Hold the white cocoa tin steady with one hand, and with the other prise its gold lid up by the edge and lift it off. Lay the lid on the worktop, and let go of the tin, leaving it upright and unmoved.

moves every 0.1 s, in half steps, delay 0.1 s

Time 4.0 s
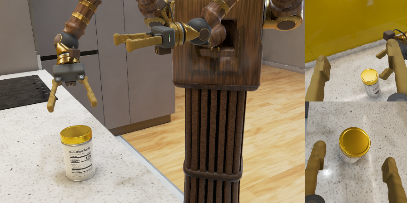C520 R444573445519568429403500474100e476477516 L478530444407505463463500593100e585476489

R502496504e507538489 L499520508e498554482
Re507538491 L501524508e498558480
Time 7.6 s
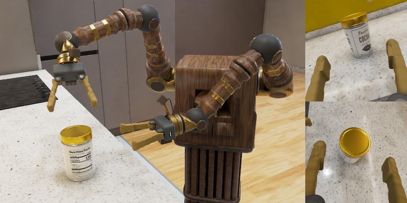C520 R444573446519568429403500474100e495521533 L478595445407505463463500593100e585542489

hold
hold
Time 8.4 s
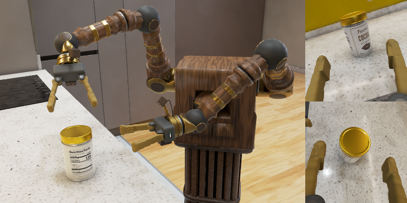C520 R444573446519568429403500474100e495522533 L478596445407505463463500593100e588546485

Le550596431
Le545602436
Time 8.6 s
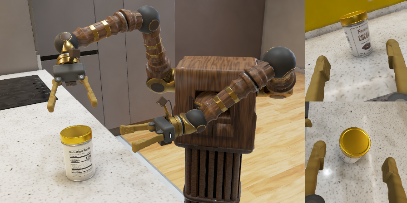C520 R444573445519568429403500474100e495522533 L478596445407506463463500593100e592551480

R502502502 L492498501
R504506498 L476498495
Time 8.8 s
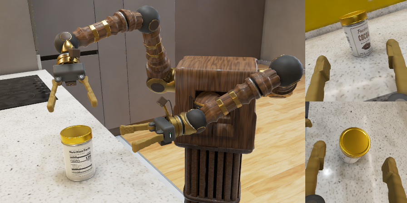C520 R444573445519568429403500474100e495522533 L478596445407506463463500593100e596556476

R505514490 L451500487
R508522483 L426502480500502502500
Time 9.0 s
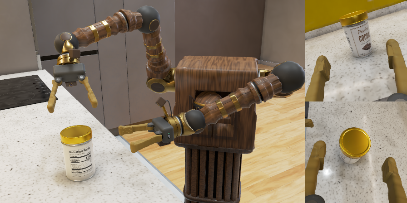C520 R444573445519568429403500474100e495522533 L476596444407506463463500593100e597560474

R509528475 L408502476
R511532471 L400502475500504502500
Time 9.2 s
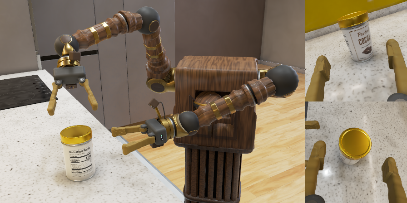C520 R444575443519568429403500474100e495523532 L470597442407505463463500593100e593563474

R509532469 L400498477
R511534469 L402494479500504502500
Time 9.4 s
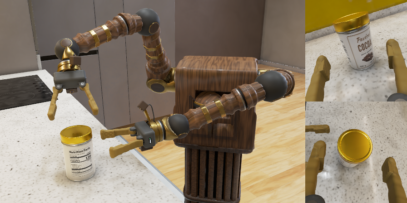C520 R445578441519568429403500474100e494524530 L462597439407505464464500593100e586567476

R511532469 L419492487
R511532471 L443496492500502502500
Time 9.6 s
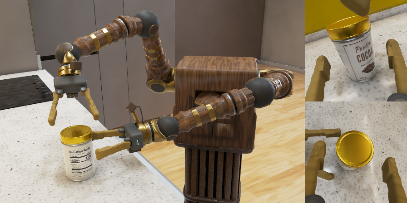C520 R446581438519568429403500474100e494525528 L454597437406504466466500594100e579573478

R511528473 L470500497
R511524477 L488500501500500500460
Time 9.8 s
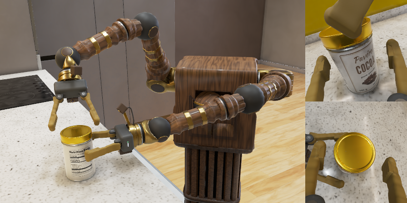C520 R447583435519568429403500474100e494527527 L448597435406504466466500594100e573579481

R506518483500502500500 L499500506500500500460
R505512490 L504496515500500500460
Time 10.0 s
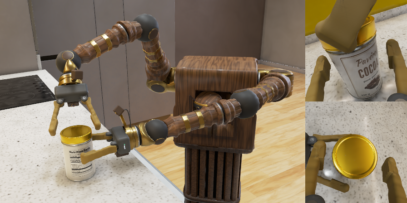C520 R447585433519568429403500474100e493528525 L447598433406504466466500594096e570584483

L508492519500500502471
hold
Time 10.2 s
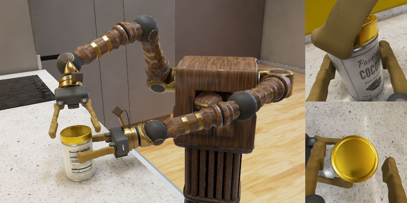C520 R447586432519568429403500475100e493529524 L446598433406505466466500594075e568586484

hold
R500500502 L512492521
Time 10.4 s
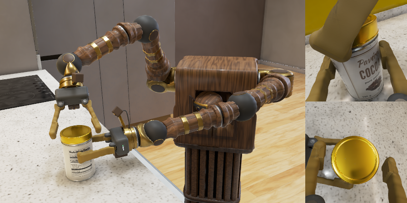C520 R448586432518568429403500475100e493529524 L446598433406504466466500594075e568586484

hold
hold
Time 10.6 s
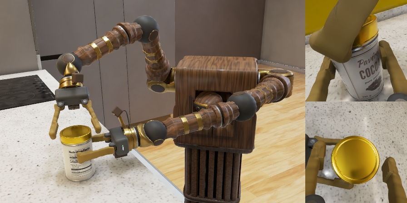C520 R448587432518568429403500475100e493529524 L446598433406504466466500594075e568586484

R502498504500500502469 L514494524
hold
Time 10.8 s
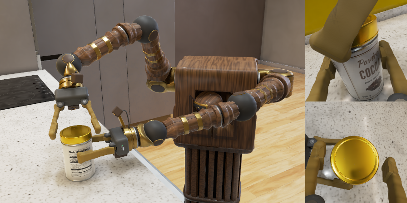C520 R447587432518568429403500475100e493529524 L446598433406504466466500594075e568586484

hold
hold
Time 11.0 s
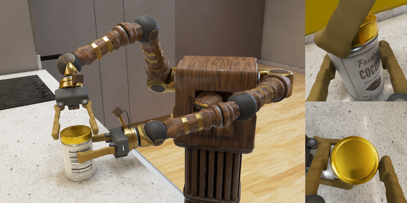C520 R448587432518568429403500475084e493529524 L446598433406504466466500594075e568586484

hold
R500496504
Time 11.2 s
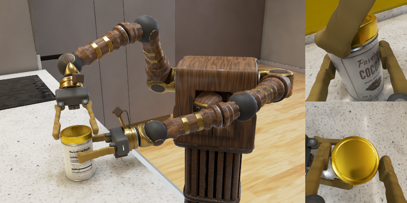C520 R448587432518568429403500475084e494529524 L446598433406504466466500594075e569586484

R500492504498500502500
R500486504497500506500
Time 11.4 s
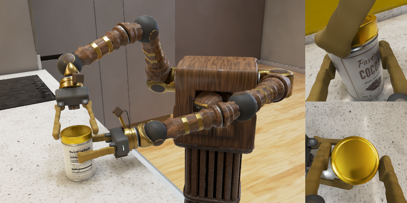C520 R448587432518568429403500475084e494529524 L446598433406504466466500594075e569586484

R500482504497500508500
R502478504497500514500
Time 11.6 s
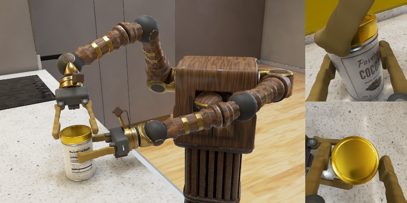C520 R448586432518568429403499475084e494529524 L446598433406504466466500594075e569586484

R502480504494500519500
R502470504494500517500
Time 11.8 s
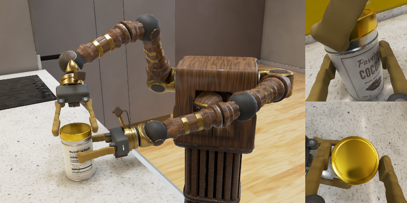C520 R448584432515568428403495475084e495528525 L446598433406504466466500594075e569586484

R502456504497500510500
R502454504500500502500
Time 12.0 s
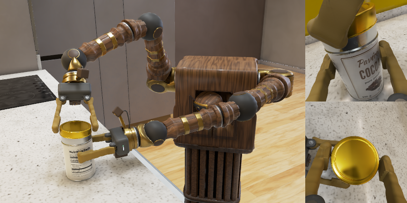C520 R448582432512567427404490475084e497527525 L446598433406504466466500594075e569586484

hold
R502484504
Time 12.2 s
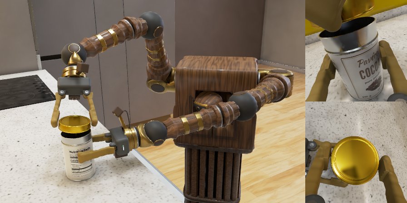C520 R448579432511568427404489475084e498526526 L446598433406504466466500594075e569586484

hold
hold
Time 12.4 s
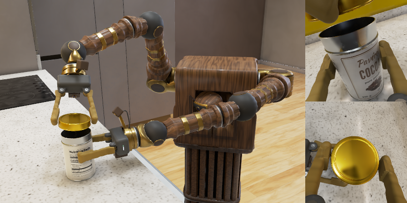C520 R448577432512568427404490475084e498526526 L446598433406504466466500594075e569586484

hold
hold
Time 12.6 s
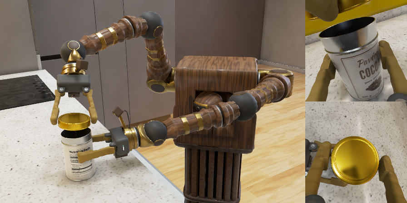C520 R448577432512568427404490475084e498526526 L446598433406504466466500594075e569586484

hold
hold
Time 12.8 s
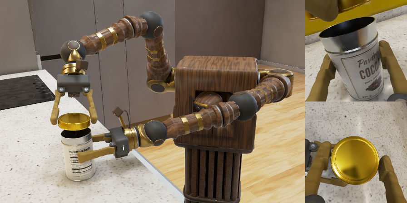C520 R448577432512568427404490475084e497526526 L446598433406504466466500594075e569586484

R504500502
hold
hold
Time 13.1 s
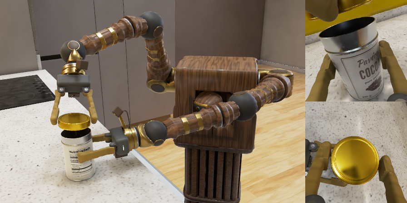C520 R448577432512568427404490475084e497526526 L446598433406504466466500594075e569586484

R502498504
hold
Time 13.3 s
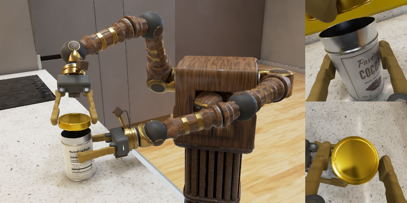C520 R448578432512568427404490475084e498526526 L446598433406504466466500594075e569586484

hold
R494494519500502498500
R484490540500504498500
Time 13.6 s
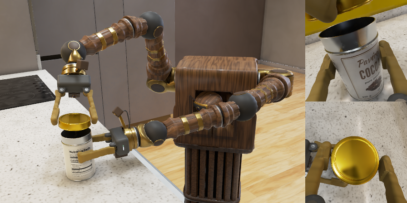C520 R448577432512568427404490475084e498526526 L446598433406504466466500594075e569586484

R466488575500506496500
R450492605501508494500e474488521
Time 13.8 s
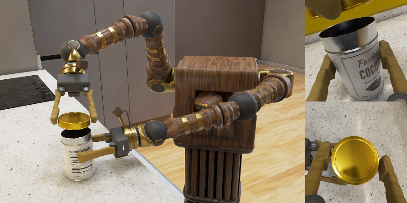C520 R447577433511568427403490476084e497525528 L446598433406504466466500594075e569586484

R440510624501510494500
R438536628503512492500
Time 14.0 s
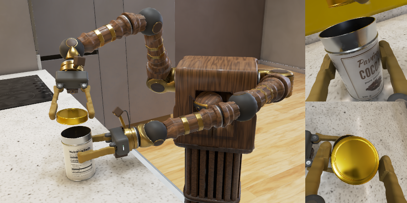C520 R444576440511567427403491478084e497523531 L446598433406504466466500594075e569586484

R448574611503512492500
R456606590503512492500e445516492
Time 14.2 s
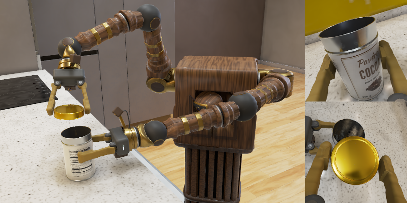C520 R439578450510567427402493481084e495520536 L446598433406504466466500594075e569586484

R471630563503512492500e440530474
R481642542503512494500e440542459
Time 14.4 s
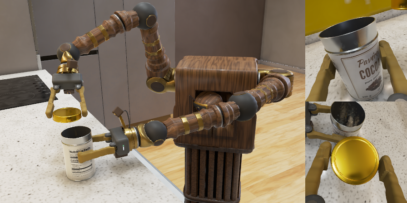C520 R435585458509567427401496484084e492519538 L446598433406504466466500594075e569586484

R491634525503510494500e443548454
R496616516502510496500e447548452
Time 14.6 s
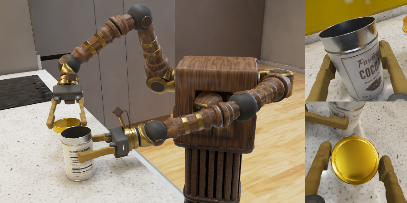C520 R433596461508567427401498487084e488521537 L446598433406504466466500594075e569586483

R499584510e459544455
R501558506502504498500
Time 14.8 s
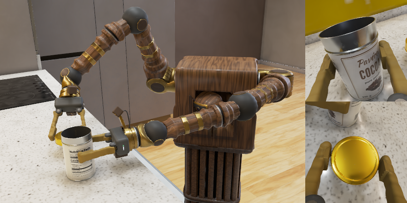C520 R432606463507568427401499490084e484523535 L446598433406504466466500594075e569586483

R502536504
R502522502
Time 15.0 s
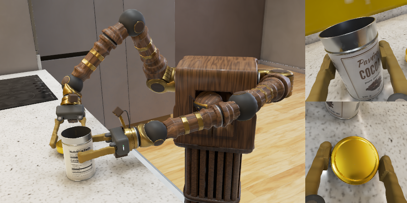C520 R432611463506568427400499491084e481525534 L446598433406504466466500594075e569586484

hold
hold
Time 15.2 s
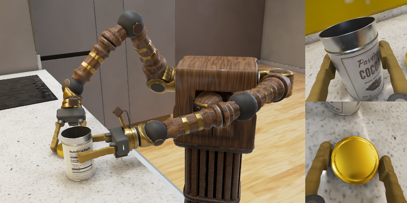C520 R432614463506568427400500491084e480526533 L446598433406504466466500594075e569586484

hold
R500502504500502500516
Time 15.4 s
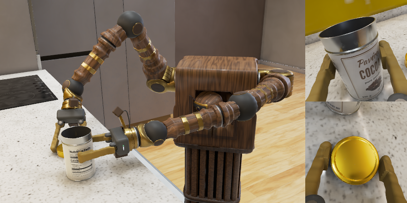C520 R432614463506568427400500491084e480526533 L446598433406504466466500594075e569586484

hold
hold
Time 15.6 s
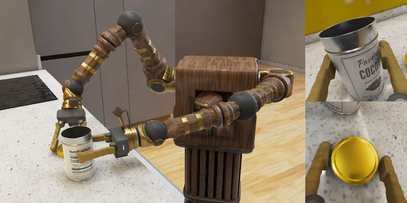C520 R432614463506568427400500492092e480526533 L446598433406504466466500594075e569586484

hold
R502498504 L510494521500500500525
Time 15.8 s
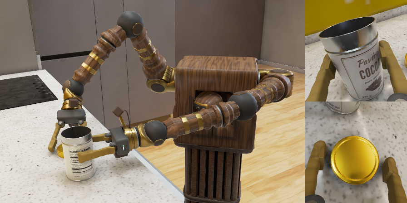C520 R432614463506568427400500492100e480526533 L446598433406504466466500594075e569586484

R501492506
R501482510 L512490523
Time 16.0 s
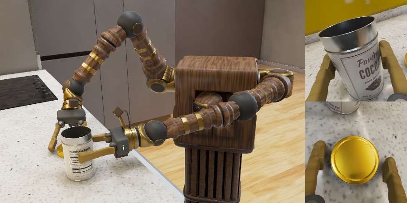C520 R432614463506568427400500492100e480526533 L446598433406504466466500594082e569586484

R500462518 L521484528
R499444528 L535484532
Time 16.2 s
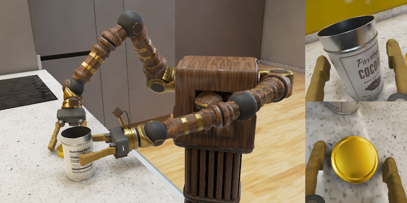C520 R432613463506568427400500492100e481525534 L446598434406504466466499594100e569586484

R498428538 L560482537e549436471
R499422548 L586480539500498498500e572414467
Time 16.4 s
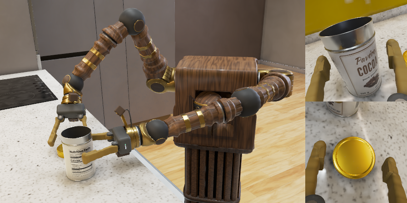C520 R432609465506568427400500492100e482523535 L449598435406504466466500594100e570582482

R498418558 L608470544
R497418566e522482520 L620462545
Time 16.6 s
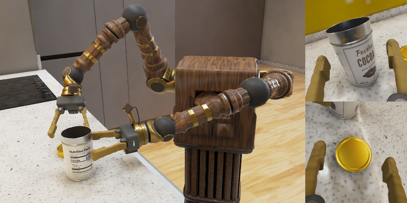C520 R431603469506568427400500492100e484521539 L455596437406504465465500594100e576573480

R496430560e517488514 L608460542
R497448548e510496503 L585462535
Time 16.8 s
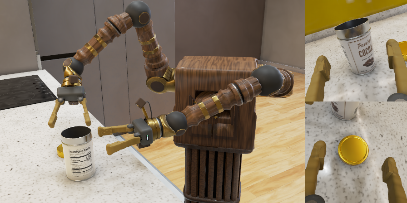C520 R431596474506568427400500492100e487518543 L465594440407505465465500594100e584564478

R499468530e499504492 L552472526
Re494510483 L526482517
